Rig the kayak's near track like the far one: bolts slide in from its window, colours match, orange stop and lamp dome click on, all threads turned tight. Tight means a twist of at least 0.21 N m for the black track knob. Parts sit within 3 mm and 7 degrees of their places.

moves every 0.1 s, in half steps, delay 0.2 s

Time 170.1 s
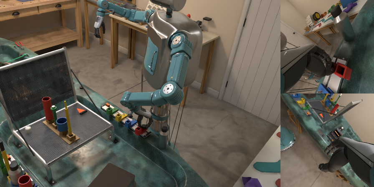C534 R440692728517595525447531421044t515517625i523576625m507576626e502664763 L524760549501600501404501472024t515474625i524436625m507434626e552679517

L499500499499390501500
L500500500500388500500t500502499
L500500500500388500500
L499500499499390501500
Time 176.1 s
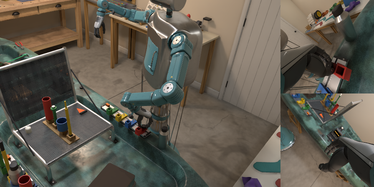C534 R440691728517595525447531421044t515517625i523576625m507576626e502664763 L524760549501600500410501456024t515475624i524437625m507435626e554677516

L500500500499392501500t500503500i499497500e563466478
L500500500500392500500
L500500500500392500500t500501500
L501500499500392500500m500499500
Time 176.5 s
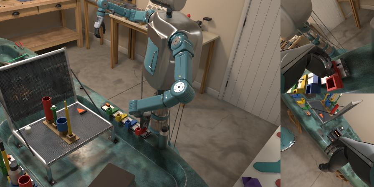C534 R440691728517595525447531421044t515517625i523576625m507576626e502664763 L523761549501600500461500408029t515477624i523434625m507432626e563673513

L501500499500392500500t500498500i501498500m500498500
L500500500499398501500
L501500501500426503500i500498500
L503500503501458501500
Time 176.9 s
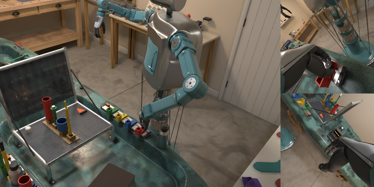C534 R440691728517595525447531421044t515517625i523576625m507576626e502664763 L523761548501600500547499412030t515476624i524432625m507430626e578662510

L501500501500474500500i500499500
L499500501500478500500
L500500500500478500500
L500500500499478501500
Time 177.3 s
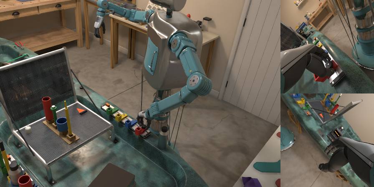C534 R440691728517595525447531421044t515517625i523576625m507576626e502664763 L524761548501600500567499425030t515476624i524431625m507430626e580659509

L500500500499478501500
L499500501500478500500
L500500503501476499500t500498500i500501500m500502500
L501500501500474500500t500494500i500505500m500506500
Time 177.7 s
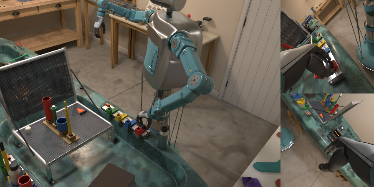C534 R440691728517595525447531421044t515517625i523576625m507576626e502664763 L523761548500600500578500437031t515476624i524431625m507430626e581658509

L501500501500472500500
L500500500500470500500t500495500i500505500m500506499
L499500499500468500500t501500500i500505500m499501499e522512509
L499500499500468500500i500505500
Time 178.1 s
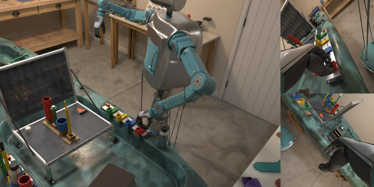C534 R440691728517595525447531421044t515517625i523576625m507576626e502664763 L524761549501600500590499456023t514473625i524435626m507434626e587660511

L499500499499468501500t501494498i500501499m499504498
L500502497499470501500t501488497i499502499m500506498
L499502499500486500500t501488497
L499500499500510500500i499504499
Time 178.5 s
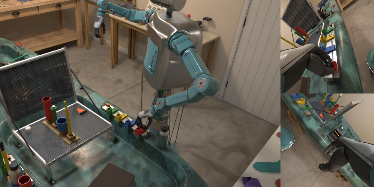C534 R440691728517595525447531421044t515517625i523576625m507576626e502664763 L523761549501600500597500475021t515472624i524437625m506435625e590663513

L500500500500524500500
L500500500500530500500t500488497m500507498
L500500500500532500500t499490498m500506499
L500500500500532500500
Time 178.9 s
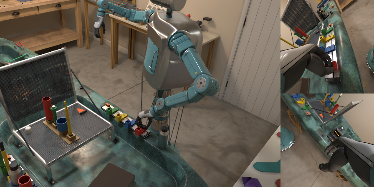C534 R440691728517595525447531421044t515517625i523576625m507576626e502664763 L523761549501600500595500468020t515471624i524437625m506435625e590662512

L500500500501530499500t499489497m500506498
L500500500501528499500t499486496i499505498m500507497
L500500500500526500500t499488497i499504499m500506498
L501502499500526500500t499486496m500507497
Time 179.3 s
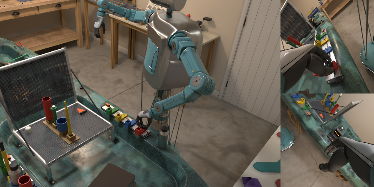C534 R440691728517595526447531421044t515517625i523576625m507576626e502664763 L523761549501600500584499445020t515472624i524438625m507435626e583658510

L501502499500526500500i499505498
L500500500500526500500
L500500500500526500500
L499500501500526500500e500512503
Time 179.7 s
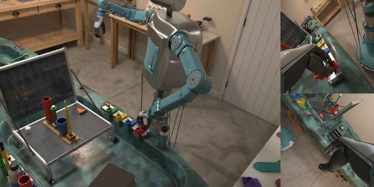C534 R440691728517595525447531421044t515517625i523576625m507576626e502664763 L524761548501600500572499431020t515471624i524437625m507435625e580658509

L499500501500526500500
L499500501500526500500
L499500501500544500500t498489497i499504499m500507498
L499500501500578500500t498490497i499503499m500506498
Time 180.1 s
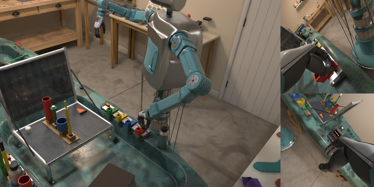C534 R440691728517595526447531421044t515517625i523576625m507576626e502664763 L524761548501600500560499420020t515471624i524438625m507435625e580659509

L499500501500602500500t498488497i499504499
L499500501501610499500t498487496m499507498
L500500500501610499500t498486496i499505499
L500500500500610500500
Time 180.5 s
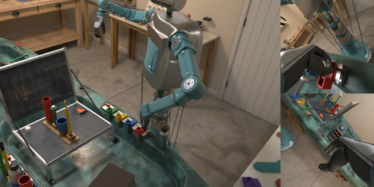C534 R440691728517595526447531421044t515517625i523576625m507576626e502664763 L524761549500600500505500400020t514471624i524438625m507435625e574665510

L499500501500612500500
L500500503499612499500
L500500503499612499500t499493498i500502499m500504499
L500500503499612499500t501500500i500501500m500501500
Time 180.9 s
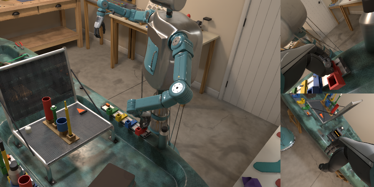C534 R440691728517595526447531421044t515517625i523576625m507576626e502664763 L524761548500600501431500428020t514472624i523438625m506435626e562675513

L500500503499562499500t500501500i500499500m500499500
L500500503499474499500t499501500i500498500m500498500e507494495
L502502504500414500500t498501500i500498500m500497500
L501502501500392500500t499502500i500497500m500497500
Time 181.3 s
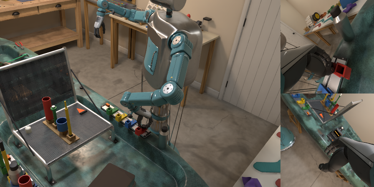C534 R440692728517595525447531421044t515517625i523576625m507576626e502664763 L523761548501600500403501474023t516474625i524437625m506435626e552679517

L501500499499390499500t499503500m500497500
L501500499499390499500
L500500500499390501500
L500500500499390501500
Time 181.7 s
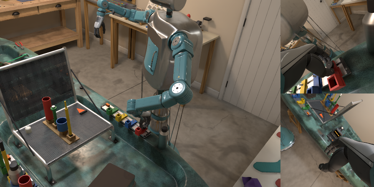C534 R440691728517595525447531421044t515517625i523576625m507576626e502664763 L524761549501600500458501409030t514477625i524433625m506431626e565673513

L501500499500390500500t501499500i500498500
L501500499500390500500
L500498500499408501500
L499498501500442503500i500499500
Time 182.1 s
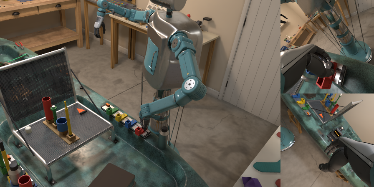C534 R440691728517595525447531421044t515517625i523576625m507576626e502664763 L523761548501600500538499407030t514476625i524432625m506430626e578664510

L500500503501468501500
L500502500500478500500m500500499
L500500500500478500500
L503500500500478500500
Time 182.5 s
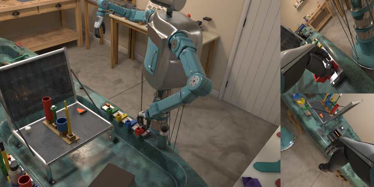C534 R440691728517595525447531421044t515517625i523576625m507576626e502664763 L523761548501600500566500425031t514476625i524431625m506430626e581660510

L503500500500478500500
L500500500500476500500
L499500501500476500500
L500500503500476500500t501496500i500503500m500503500
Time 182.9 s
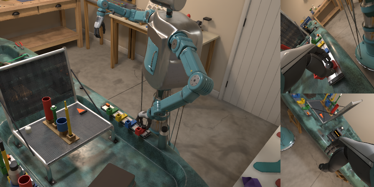C534 R440691728517595525447531421044t515517625i523576625m507576626e502664763 L524761548501600500576499435031t514476625i524431625m506430625e582659509

L501500501500474500500t501494500i500505500m500504500
L500500500500470500500t500494500i500505500m500504500e520510507
L499500499500468500500t500495500i500505500m500504500
L497500497499468501500t500500499i500505500m500499500
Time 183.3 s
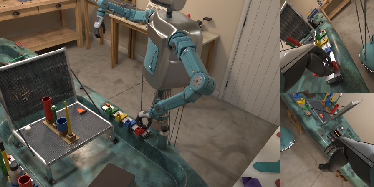C534 R440691728517595525447531421044t515517625i523576625m507576626e502664763 L524761549501600501588499453023t515472625i524435625m506433625e586660511

L499500499499468501500t501496499i500501500m500501500
L499500499500468500500t502491498i499502499m500503499
L499502499500474500500t502488497i499503498m500505498
L499502499500496500500
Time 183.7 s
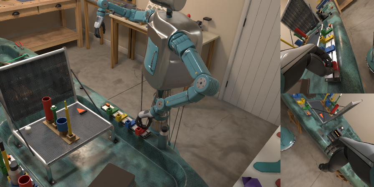C534 R440691728517595525447531421044t515517625i523576625m507576626e502664763 L524761549501600500596500472022t514472625i524437626m506433626e590662513

L500500500500520500500i499504499
L500500500500530500500i499505499
L500500500500530500500t501489498i499506499m500505499
L500500500500530500500t500489497
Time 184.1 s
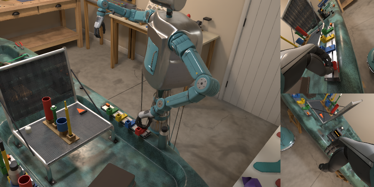C534 R440691728517595525447531421044t515517625i523576625m507576626e502664763 L523761549501600500595500467020t515470624i524436625m506434625e590662512

L500500500500532500500
L500500500500532500500m500505498e475488491
L500500500500528500500t500488497i499507498m500506498
L501502499500526500500t500487497
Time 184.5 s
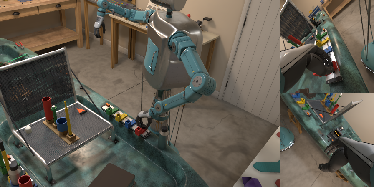C534 R440691728517595526447531421044t515517625i523576625m507576626e502664763 L523761549501600500585500447020t516470624i524436626m506434625e584659510

L501500499500526500500t500487496
L500500500500526500500
L500502500500526500500
L499500501500526500500
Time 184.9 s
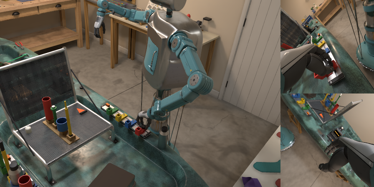C534 R440691728517595525447531421044t515517625i523576625m507576626e502664763 L523761548500600500573500432020t516470624i524436626m506434625e581658509

L499500501500526500500
L499500501500526500500
L500500500500534500500
L500500500500566500500
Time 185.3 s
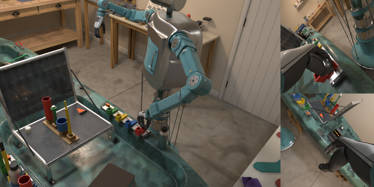C534 R440691728517595525447531421044t515517625i523576625m507576626e502664763 L523761548500600500559500419020t516470624i524436625m506434625e580660509

L499500501500596500500
L499500501501608499500
L501500501501610499500
L501500501500612500500
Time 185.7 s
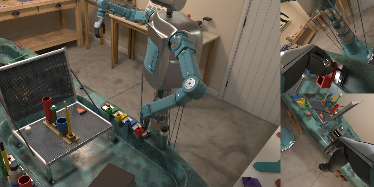C534 R440691728517595526447531421044t515517625i523576625m507576626e502664763 L523761548500600500501500400020t516471624i524437625m506435625e573668511

L501500501500612500500t499486496
L501500501499610499500
L501500501499610499500
L503500503499610499500e439516517
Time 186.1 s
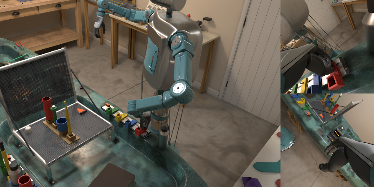C534 R440691728517595526447531421044t515517625i523576625m507576626e502664763 L523761548500600501428501431020t515471624i524437625m506435625e559676515

L503500503499598499500
L503500503499558499500
hold
hold
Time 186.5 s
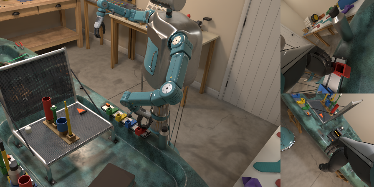C534 R439692728517595526447531421044t515517625i523576625m507576626e501664763 L523761548501600500401501486020t515471624i524437625m506435625e551679517

L504500501500500500500
hold
hold
L504500501500496500500t499491498i499504499m500503499
L504500501500486500500t500498500i500501500m500501500
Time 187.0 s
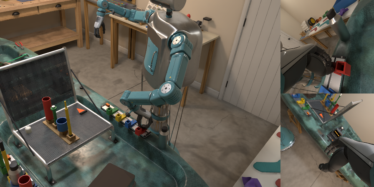C534 R440691728517595526447531421044t515517625i523576625m507576626e502664763 L523761548501600501401501490020t515471624i524437625m506435625e550679518

L503500503499448499500t500501500i500499500m500499500
L503502503499412499500t500501500i500498500m500498500
L501502501499394501500t500501500i500498500m500497500
L501500499499390501500t501501500i500498500m500497500e558470477
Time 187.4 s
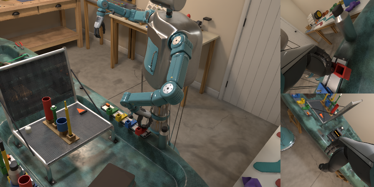C534 R440691728517595525447531421044t515517625i523576625m507576626e502664763 L523761549501600500410501456024t514474625i525436626m506434625e554678516

L501500499500390500500t501502500i500497500
L500500500500392500500t501502499
L500500500499392501500
L500500500499390501500i500498500
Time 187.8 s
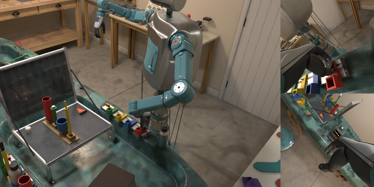C534 R440691728517595525447531421044t515517625i523576625m507576626e502664763 L524761549501600500460501408028t515475625i524433626m506431625e564673513

L500500500500390500500
L500500497500396500500
L500500500501426501500
L501500501500458503500i499500500
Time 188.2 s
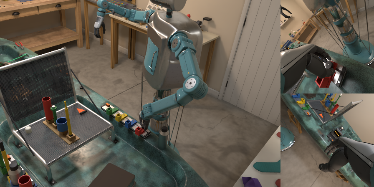C534 R440691728517595525447531421044t515517625i523576625m507576626e502664763 L523761548501600500547499412031t515476624i524431626m506431625e579662510

L500500500499472501500
L500500500500476500500t500499501
L500500500500478500500
L500500500500478500500
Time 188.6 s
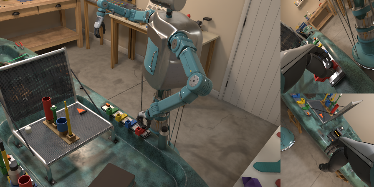C534 R440691728517595525447531421044t515517625i523576625m507576626e502664763 L523761548501600500567500425031t515476624i524431626m506431625e581660509

L500500500500476500500
L499500501500476500500
L500500503500476500500t500497500i500502500m500502500
L501500501500474500500t500493500i500505500m500505500
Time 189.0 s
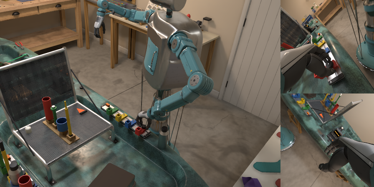C534 R440691728517595525447531421044t515517625i523576625m507576626e501664763 L523761548501600500580500440030t515475625i524431626m506431625e582659510

L501500501500472500500i500506500m500505500
L499500499500470500500t500497500i500506500m500503500
L499500499500468500500t500496499i500501500m500502499e523512510
L500500497500468500500t501491497i500502499m500504498
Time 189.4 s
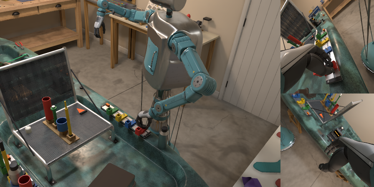C534 R440691728517595525447531421044t515517625i523576625m507576626e502664763 L524761549501600500589499454023t515472625i524435626m506434626e586660511

L499500499499468501500t502486496i499504498m500507497
L499502499499470501500t502485496i499506498m500508497
L499500499500490500500
L500500500500514500500t502486496m499508497
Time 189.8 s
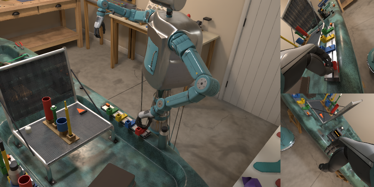C534 R440691728517595525447531421044t515517625i523576625m507576626e502664763 L523761549500600500597500476021t515470624i524436625m507434626e591663513

L500500500500526500500
L500500500500530500500
L500500500500532500500
L500500500500530500500
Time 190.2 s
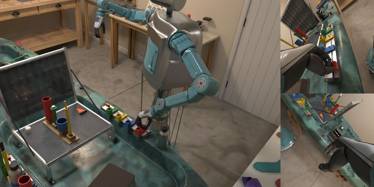C534 R440691728517595525447531421044t515517625i523576625m507576626e502664763 L523761549501600500594500467020t515470624i524436625m506434625e590663513

L500500500500530500500e475490491
L501500501501530499500t500490498i499504499m500505499
L501500499500528500500
L500500497500526500500t499490497m500505498
